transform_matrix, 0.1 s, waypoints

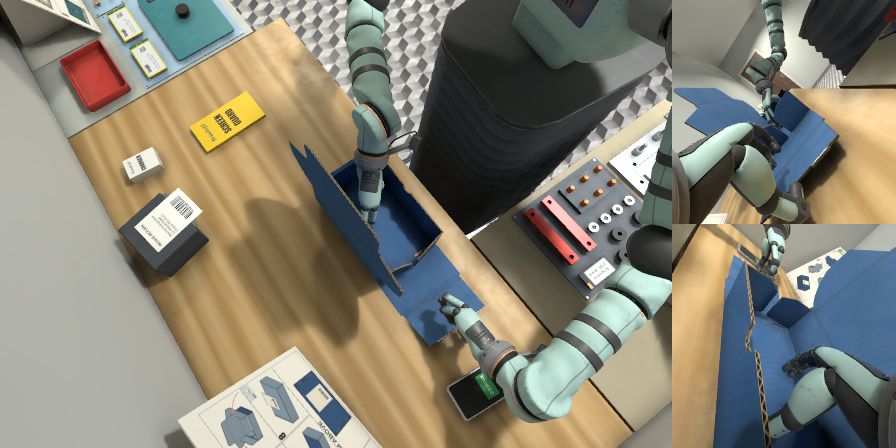R 439 95 14, 2 1 -100, 64 77 2, 74, tips 13 -4 105, 17 83 106, 4 84 105. L 423 360 25, 14 -36 -92, -9 92 -37, 30, tips 15 -11 91, 13 -69 91, 5 -36 62. Base. Camera 616 355 841, -11 -30 -95, -88 48 -5
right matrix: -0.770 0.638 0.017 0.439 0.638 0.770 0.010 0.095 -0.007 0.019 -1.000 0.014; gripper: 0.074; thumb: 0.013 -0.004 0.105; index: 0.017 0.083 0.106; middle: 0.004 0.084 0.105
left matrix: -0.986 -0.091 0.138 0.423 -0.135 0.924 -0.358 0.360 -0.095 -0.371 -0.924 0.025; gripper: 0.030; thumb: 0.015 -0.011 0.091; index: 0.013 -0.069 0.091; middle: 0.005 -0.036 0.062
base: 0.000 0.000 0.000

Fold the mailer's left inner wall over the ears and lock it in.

right matrix: -0.773 0.635 -0.002 0.439 0.635 0.773 -0.004 0.095 -0.001 -0.005 -1.000 0.001; gripper: 0.060; thumb: 0.016 0.003 0.105; middle: 0.005 0.086 0.106
left matrix: -0.987 -0.096 0.129 0.424 -0.126 0.959 -0.254 0.358 -0.099 -0.267 -0.958 0.006; thumb: 0.013 -0.010 0.090; middle: 0.005 -0.036 0.063
